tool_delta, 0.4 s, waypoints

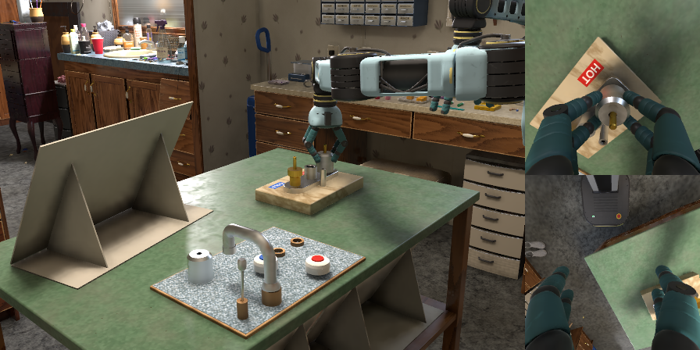R 447 271 1273, 0 100 0, -90 0 -43, 112, tips 19 -66 131, 19 66 131, -19 66 131, -19 -66 131. L 150 427 1408, 0 100 0, 100 0 6, 26, tips 19 21 130, 19 -21 130, -19 -21 130, -19 21 130. Base. Camera 1356, -1 32 95, 100 3 0

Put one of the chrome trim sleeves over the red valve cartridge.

R500500500 L500500502500500500502t500502500i500498500m500498500r500502500 B500500500
